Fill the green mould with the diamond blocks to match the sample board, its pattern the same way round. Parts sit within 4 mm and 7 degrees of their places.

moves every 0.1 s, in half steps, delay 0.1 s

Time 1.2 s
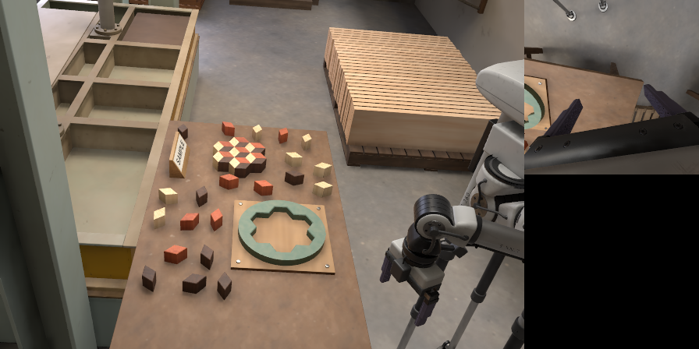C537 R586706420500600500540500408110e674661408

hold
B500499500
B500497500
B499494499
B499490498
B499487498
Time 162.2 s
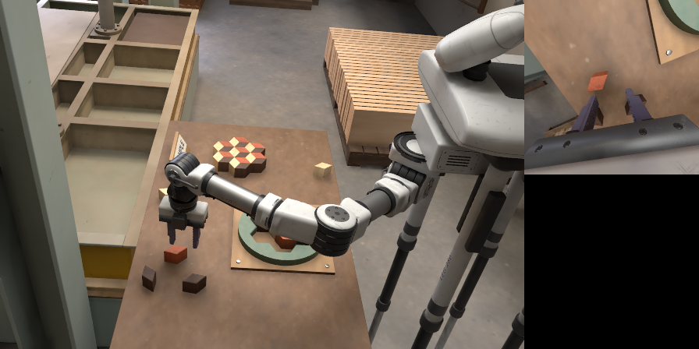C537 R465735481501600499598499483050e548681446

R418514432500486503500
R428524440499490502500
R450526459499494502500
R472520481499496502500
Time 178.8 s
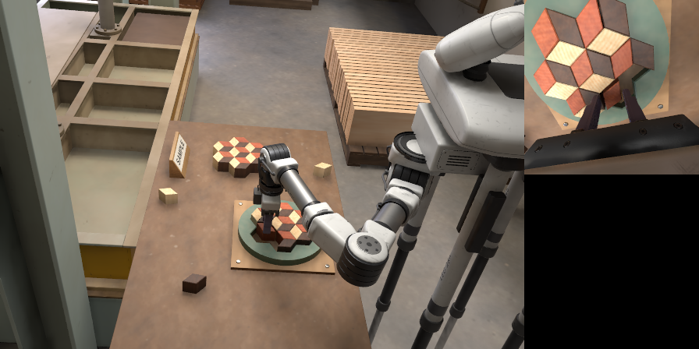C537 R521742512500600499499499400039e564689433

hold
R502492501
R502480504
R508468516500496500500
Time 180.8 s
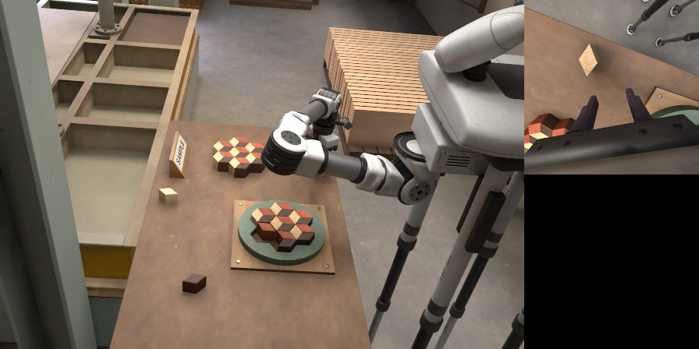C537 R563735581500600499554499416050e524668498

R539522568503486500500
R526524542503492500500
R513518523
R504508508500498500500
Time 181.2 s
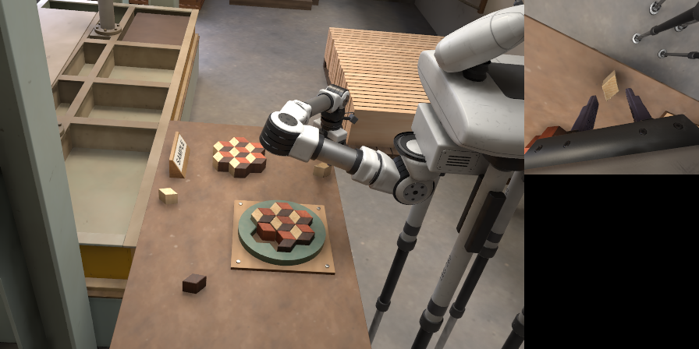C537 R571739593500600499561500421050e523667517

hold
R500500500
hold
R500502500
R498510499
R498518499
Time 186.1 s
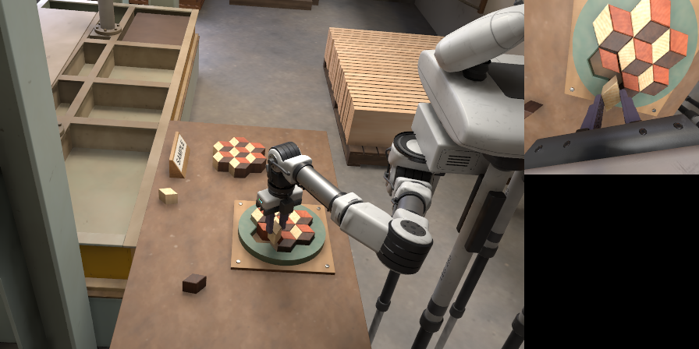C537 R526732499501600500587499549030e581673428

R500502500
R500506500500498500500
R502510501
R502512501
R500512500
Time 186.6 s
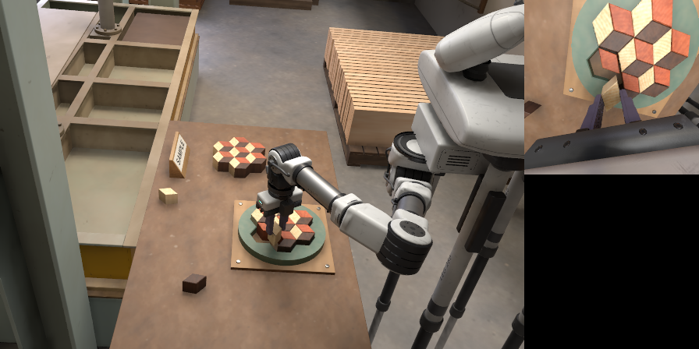C537 R526734499501600500587499549030e581673428

R503510500
R504508501
R505508504
R505508504
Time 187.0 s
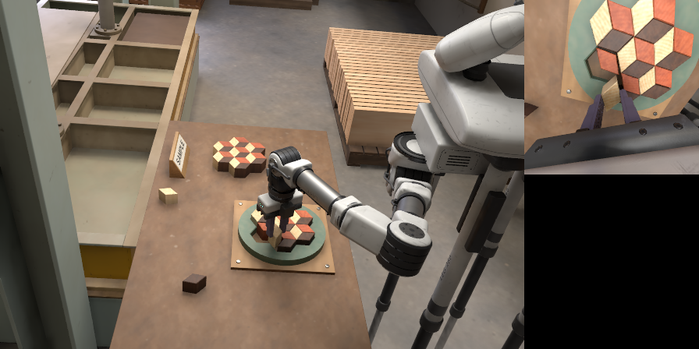C537 R527736499501600500587499549030e581674428

R506508505
R506506505
R505508504
R505508504
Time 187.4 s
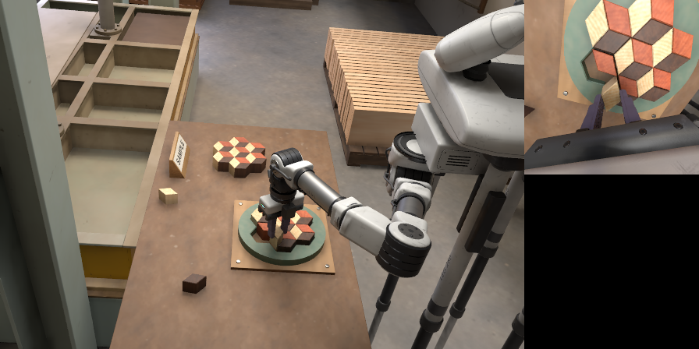C537 R528737500501600500587499549030e581675428

R503510502
R502510501
R500510500
R500510500
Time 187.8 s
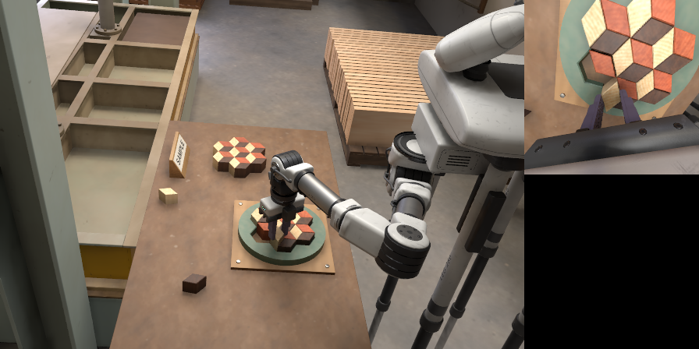C537 R529739501501600500587499549030e581675428

R498510499
R498510499
R500508500
R500504500500500500510
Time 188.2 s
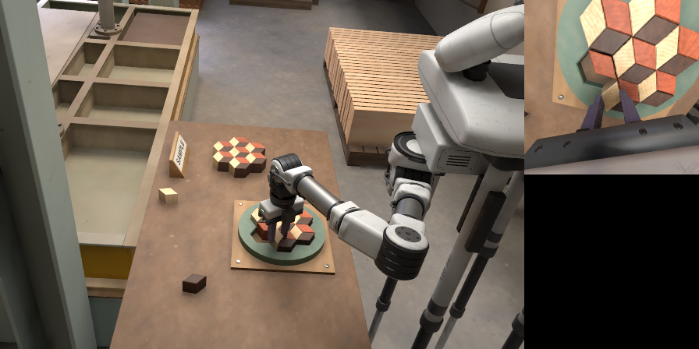C537 R529742501501600500587499549030e580676427

hold
hold
hold
hold
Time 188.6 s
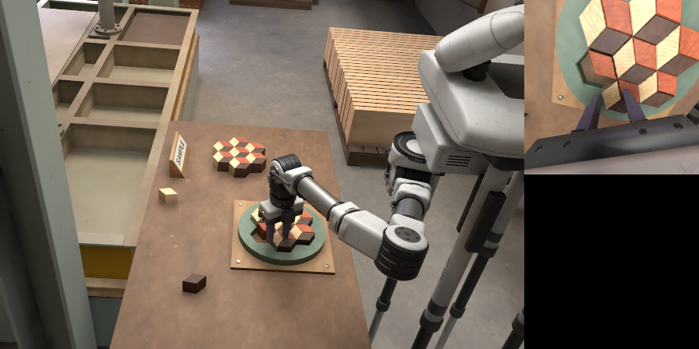C537 R529742501501600500587499549040e580677427

hold
R500492500500498500500
R497480498500494500500
R483468487500486500500
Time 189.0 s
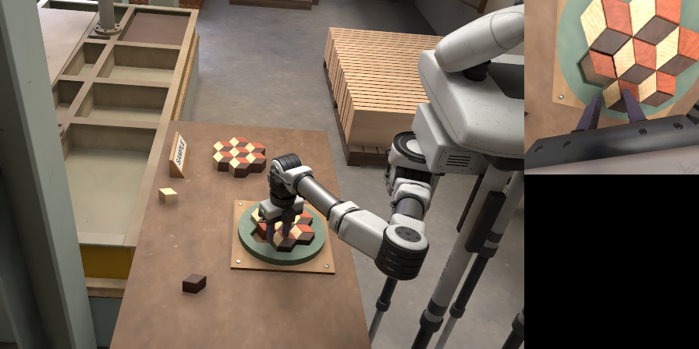C537 R529741501501600500587499550040e580676428

R462462474500476500510
R439472458500466500500
R421488445500462500500
R410498436498460499500
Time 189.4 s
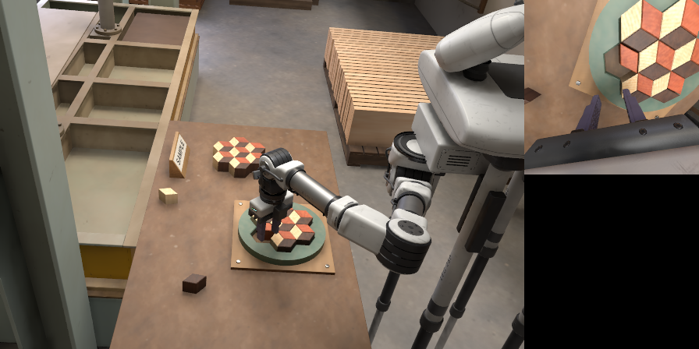C537 R519735494501600500575499566040e581673428

R407500434498460499500
R407500434499460502500
R406500432499460502500
R404502434499460502500
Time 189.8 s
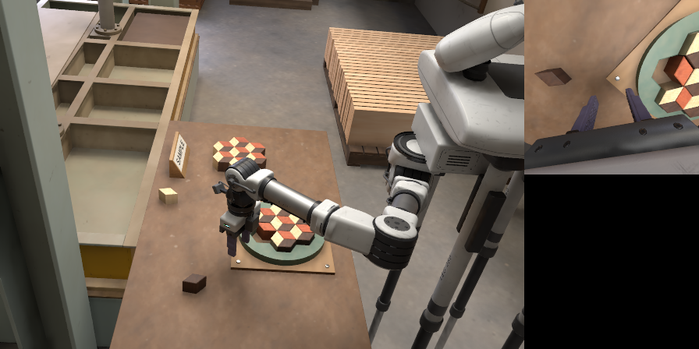C537 R500735481502600500553499585050e575673430

R406506435499460502500
R415516440499462502500
R426524448499466502500
R448524465498476503500
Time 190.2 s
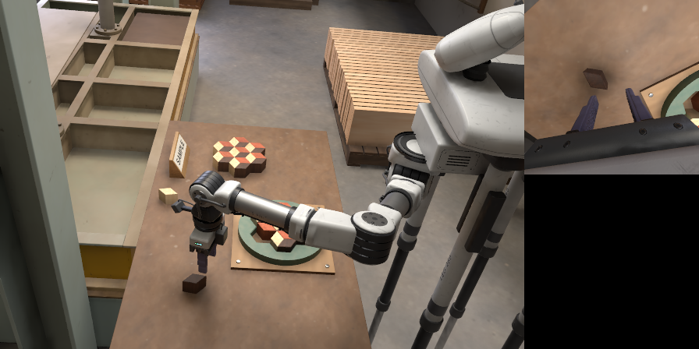C537 R481737467502600500527499596050e565675435

R472520481498486503500
R489510491499494502500
hold
hold
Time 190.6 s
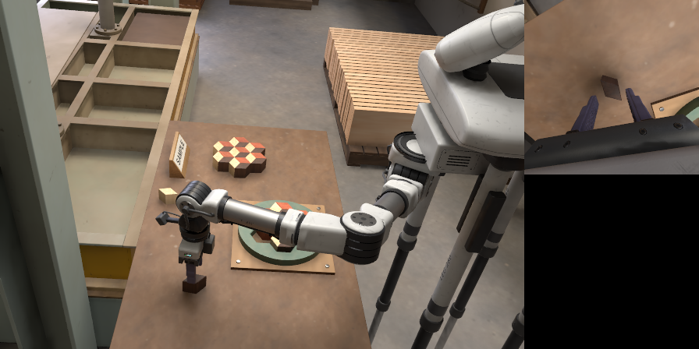C537 R476740464501600500518500598050e561677437

hold
R500510500
R500520500
R500528500
R502528501
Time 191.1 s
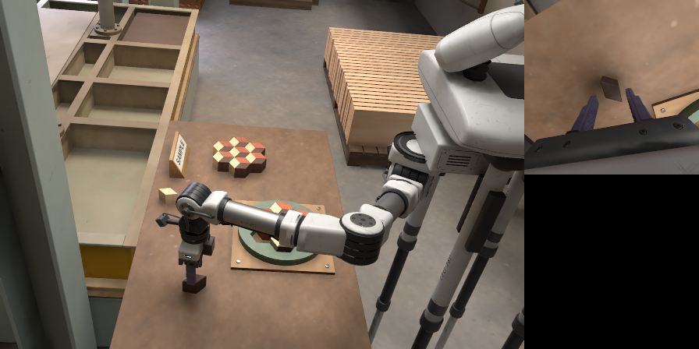C537 R476742464501600500518500598050e561678437

R502522501
R501514498
hold
R500502500
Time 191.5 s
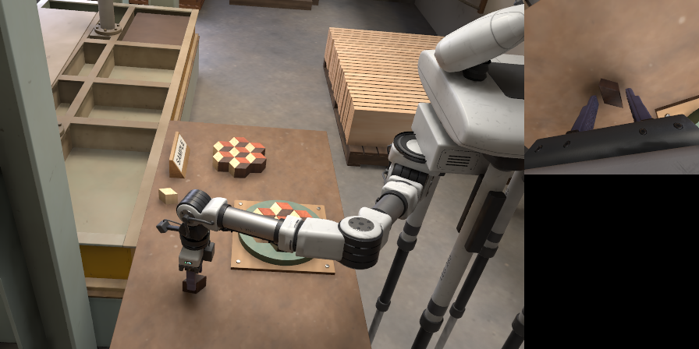C537 R476746464501600500518500598050e561680437

R499500502500500500460
R500500500500500500460
R500500500500500500460
hold
hold
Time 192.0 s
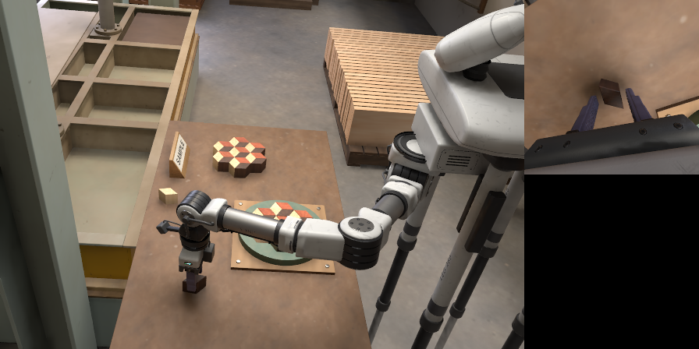C537 R476747464501600500518500598047e561680436

R500500500500500500460
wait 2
R500498500
R500486500
R502468501
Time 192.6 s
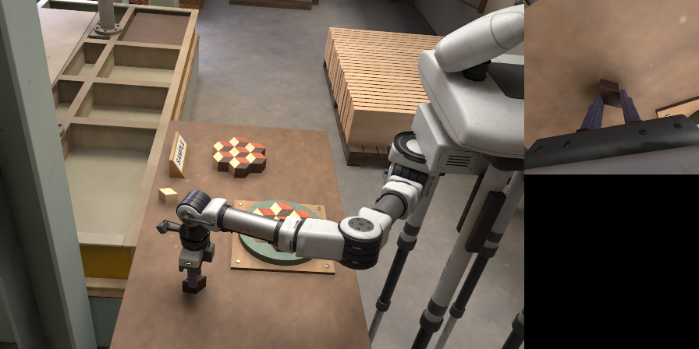C537 R476747464501600500518500598030e561680437

R510440507500498500500
R519422517
R536420532500496500500e521462496
R550434546501494498500
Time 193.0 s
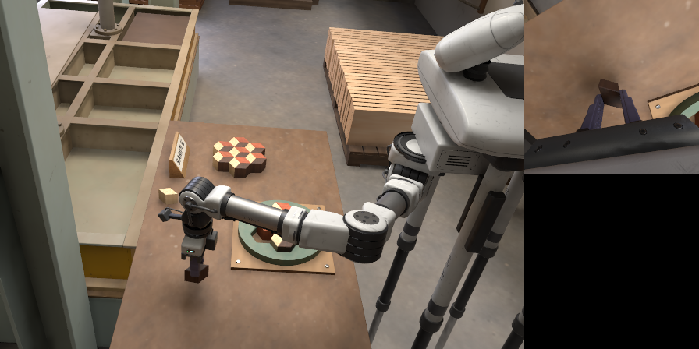C537 R478736465501600500518500598030e563674437

R563462559501492498500
R571486565500492500500
R576498569500492500500
R578500570501492498500
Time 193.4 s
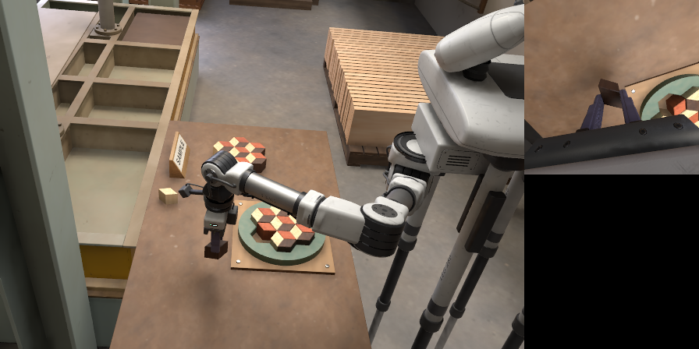C537 R490726477500600499513501599030e569668434

R576502571501492498500
R576502571501492498500
R576502569501492498500
R570506564501492498500
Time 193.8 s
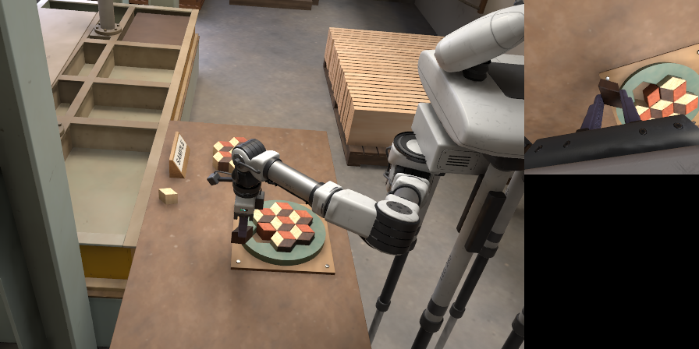C537 R506726491501600499507500600030e575665433

R557518554501492498500
R542530540
R526528525
R513520513500498500500
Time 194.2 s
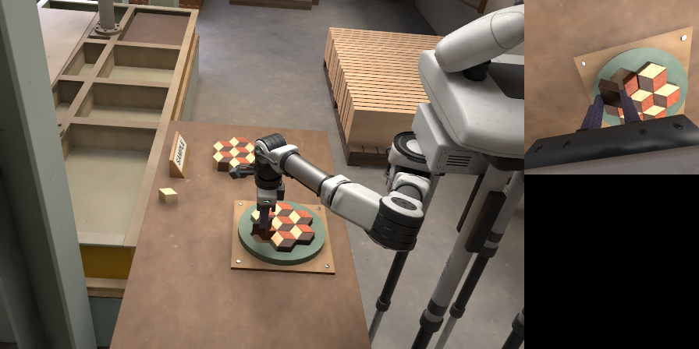C537 R519730502501600500502500600030e575663433

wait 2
R500500500
hold
R500502500
R501506498
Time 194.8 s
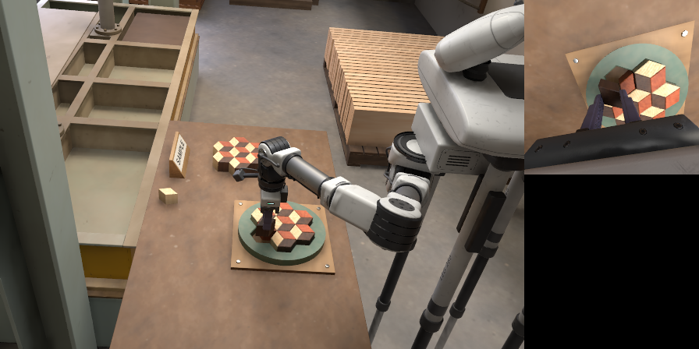C537 R520732504501600500501500600030e575663433

R501510498
R500512500
R500512500
R502510501
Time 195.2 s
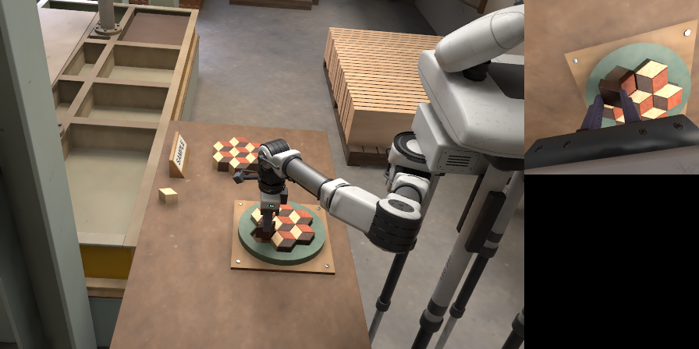C537 R520734504501600500501500600030e575664433

R503510502
R505510504
R506510505
R506508505
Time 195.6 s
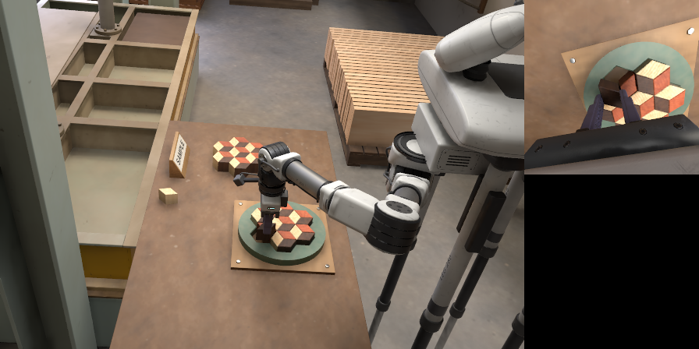C537 R521736504501600500501500600030e574665433

R505510504
R503510502
R502512501
R500512500
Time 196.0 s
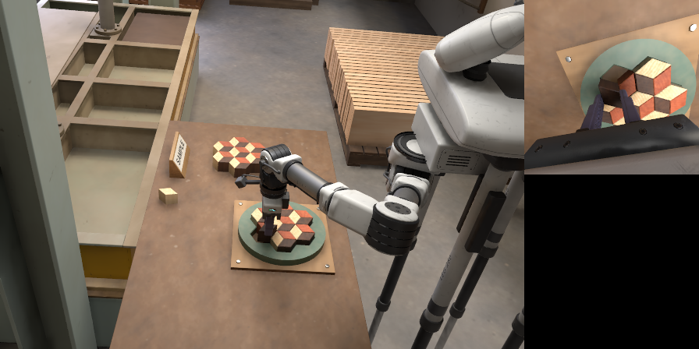C537 R522738505501600500501500600030e574666433

R498512499
R500510500
R500510500
R500508500
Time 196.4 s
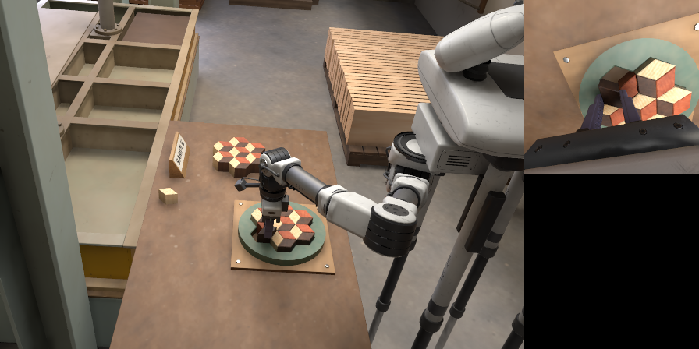C537 R522741505501600500501500600030e573667433

R500506500500500500510
hold
hold
hold
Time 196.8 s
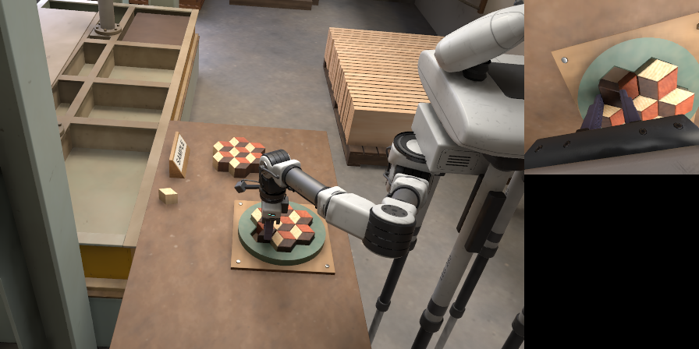C537 R522742505501600500501500600030e573667433

hold
hold
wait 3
R498492499
R496480502500502500500
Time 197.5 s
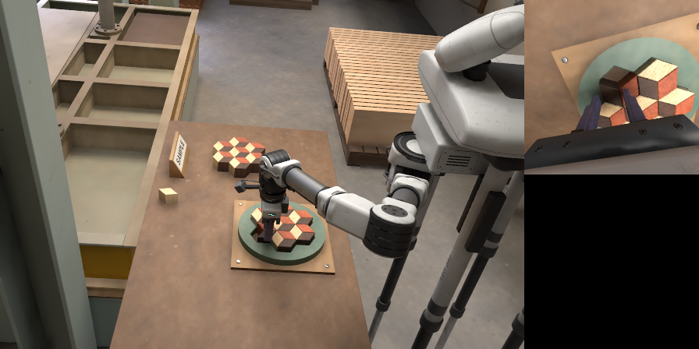C537 R522742505501600500501500600040e573667433

R483468509500506500500
R467462520500512500510
R442472533500518500500
R421486547500524500500
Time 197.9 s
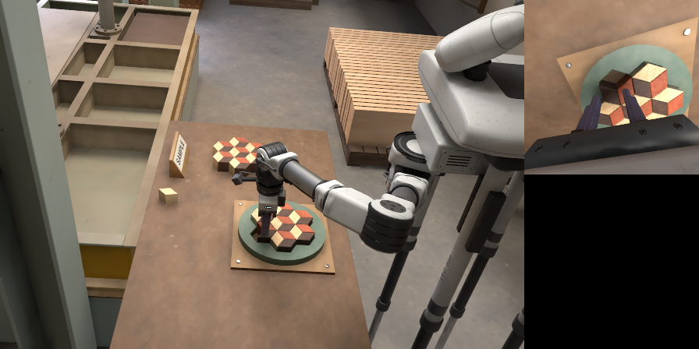C537 R519736507501600500505500600040e571665435

R407498555500530500500e409520553
R402500558500532500500
R401502557500532500500
R401500557502532501500
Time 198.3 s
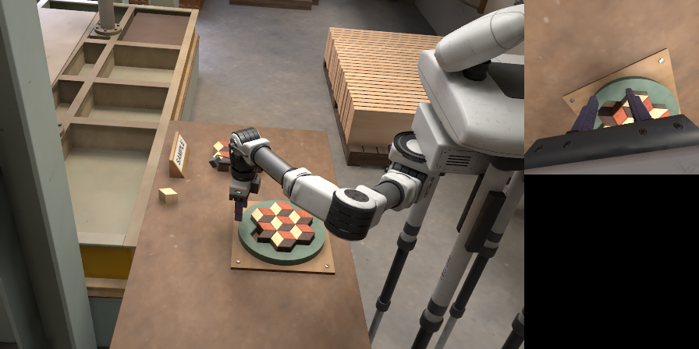C537 R500735517502600500525500597050e553668446

R401500557502534501500
R401502557500534503500
R401502557500532503500
R401500557500532503500
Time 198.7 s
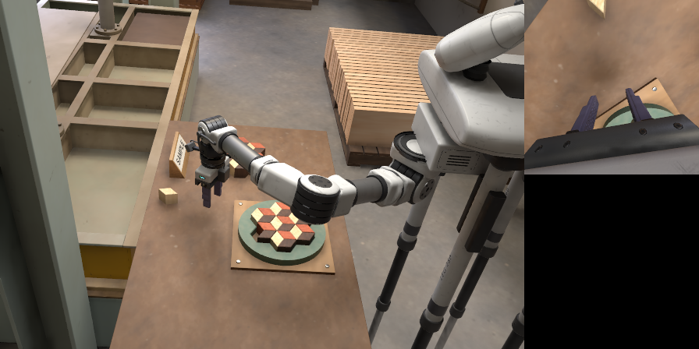C537 R480735529502600500548500588050e537672461

R401502557499532502500
R402504556499530502500
R412514549500524503500
R428526541500518503500
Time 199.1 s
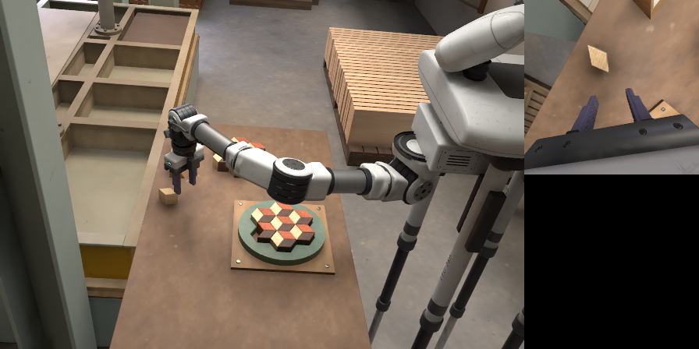C537 R459735542502600499566500575050e526676482

R453526525500512503500
R475518513
R489510501
R494504501500502500500
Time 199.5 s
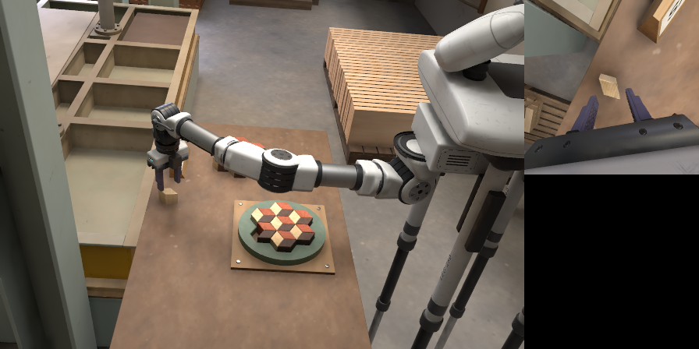C537 R449740548501600499573500568050e522680496

hold
R502500501500500500500
hold
hold
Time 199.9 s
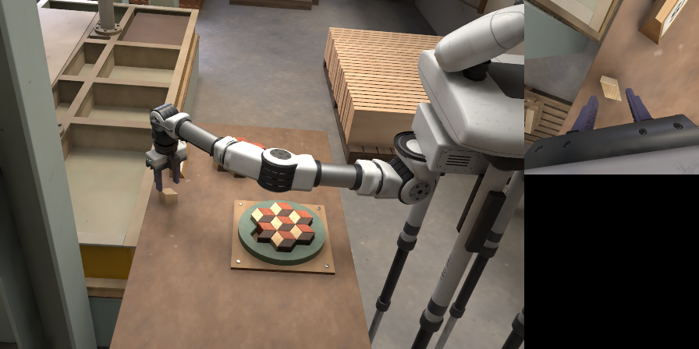C537 R448740548501600499573500568050e521681497

R500508500
R500518500
R498528499
R498528499
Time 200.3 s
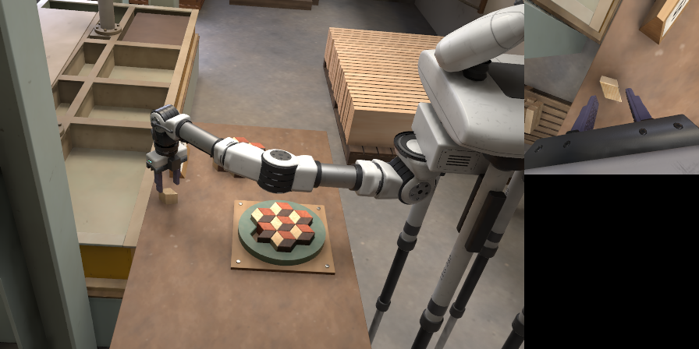C537 R448742548501600499573500568050e521682496

R500522500
R500512500
hold
hold
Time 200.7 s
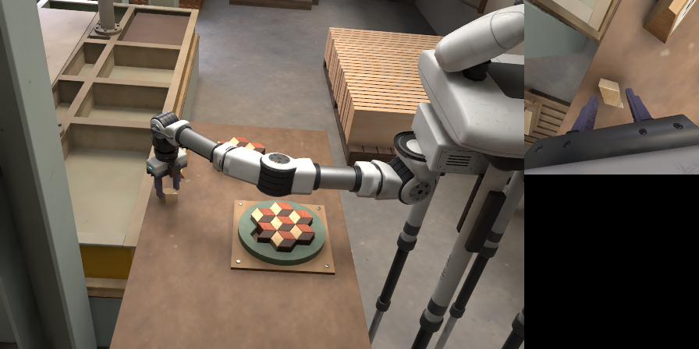C537 R448746548501600499573500568050e521684496

R500500500500500500460
R500500500500500500460
R500500500500500500460
R500500500500500500460
R500500500500500500469
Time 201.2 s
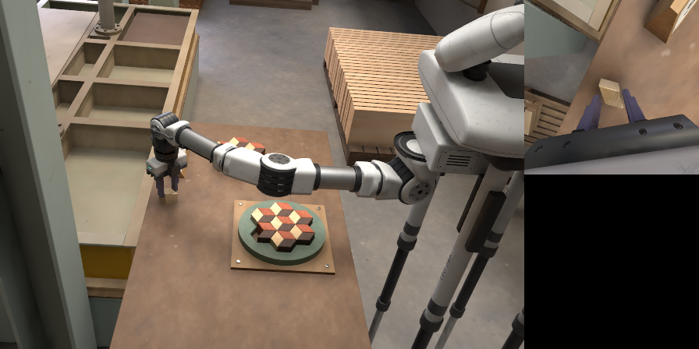C537 R448747548501600499573500568031e521684496

hold
R500498500
R500486500
R503468500500504500500
R511440496500514500500
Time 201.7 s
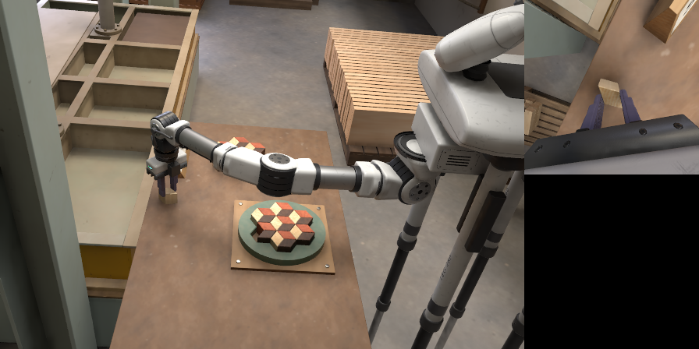C537 R448746548501600499573500568030e521683496

R521422489500524500500
R538420476500532500500
R554434469500536500500
R569462460500540500500
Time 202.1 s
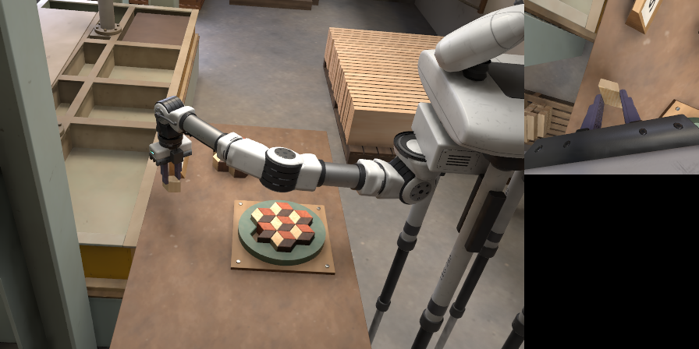C537 R452731545500600499583500556030e523676490

R578486454501540498500
R582500449501540498500
R583502448500540497500
R585500449500540497500
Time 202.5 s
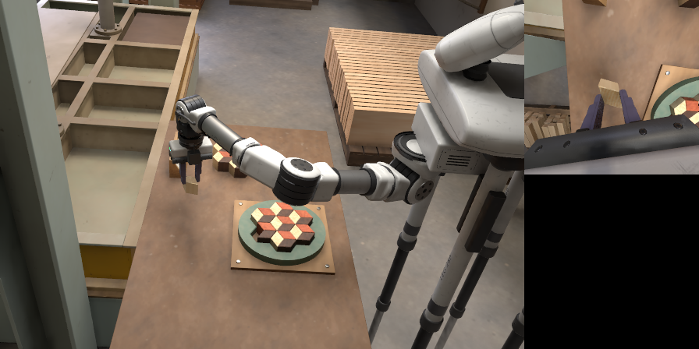C537 R468726536499600499595501530030e531672472

R583500451500540497500
R583502451501540498500
R585502449501540498500
R586502450498540499500
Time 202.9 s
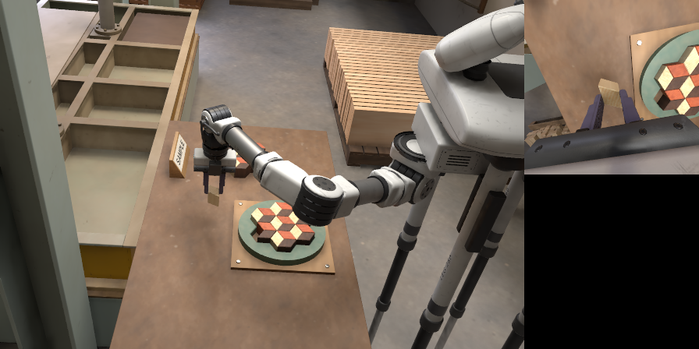C537 R485726526500600499600500502030e542671456

R585502452498540499500
R582504452500540497500
R575506454501540498500
R562518462501538498500
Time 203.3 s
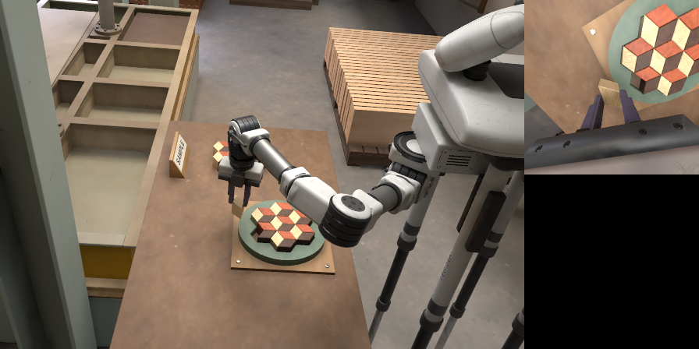C537 R503726515499600499596500473030e555672442

R548530471501534498500
R528530484500524497500
R513520493498514499500
R505510496
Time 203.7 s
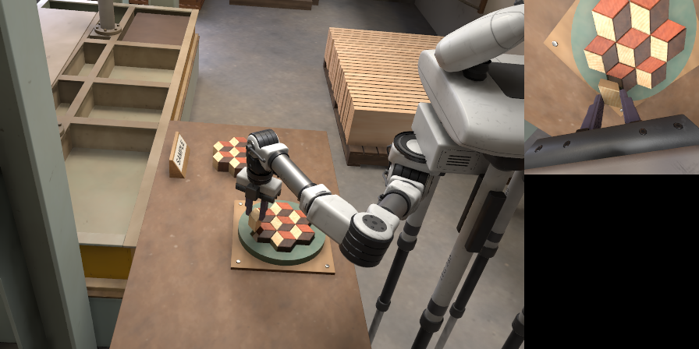C537 R513731509500600500587500451030e564677435

R503504500
hold
hold
hold
R500504500
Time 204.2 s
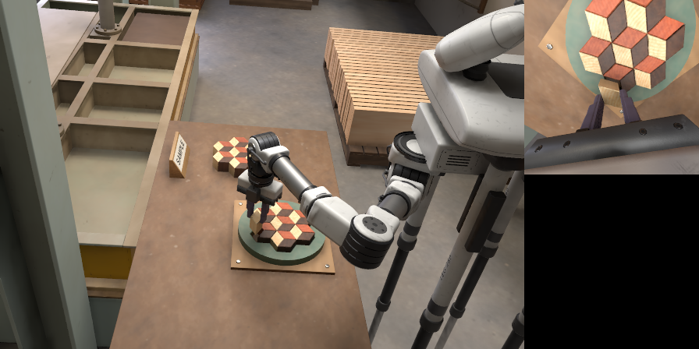C537 R514732509500600499586499449030e564677435

R500510500
R502512501
R502510501
R501510498
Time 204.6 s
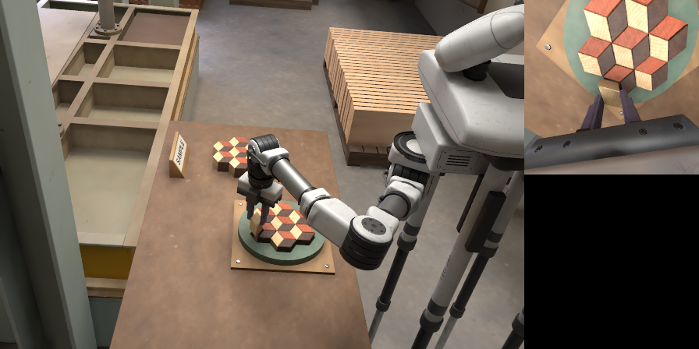C537 R514734509500600499586499449030e564678435

R501512498
R503512500
R504510501
R506510499
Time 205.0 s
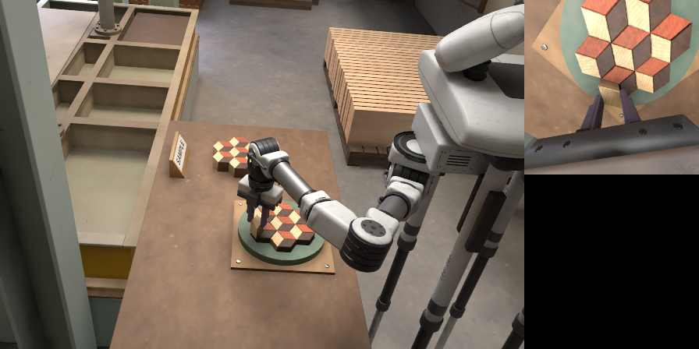C537 R514737509500600499586499449030e564679434

R504510498
R503510500
R500512500
R499512502
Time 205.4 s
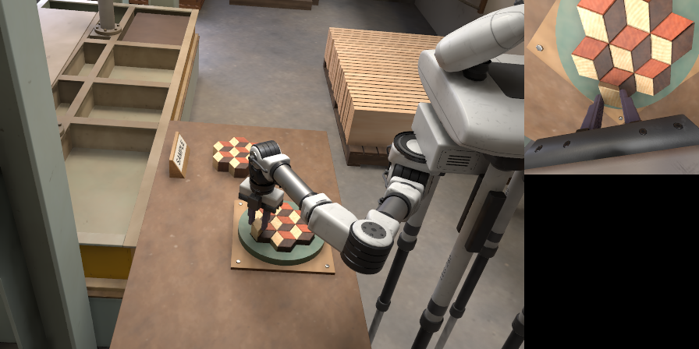C537 R515739509500600499586500449030e565680434

R500512500
R500512500e497514500
R500510500
R500508500
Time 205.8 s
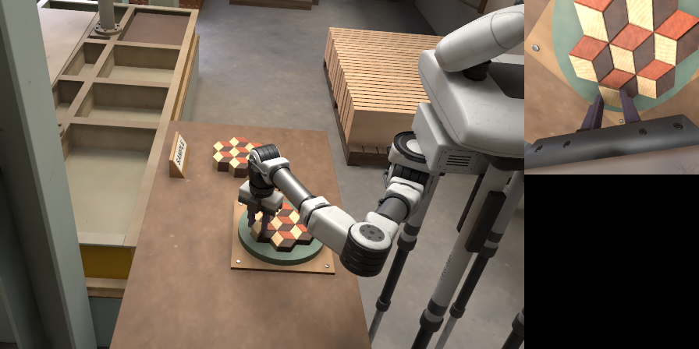C537 R515741509500600500586499449030e565682434

R500504500499500502510
hold
R500500500500500500500
hold
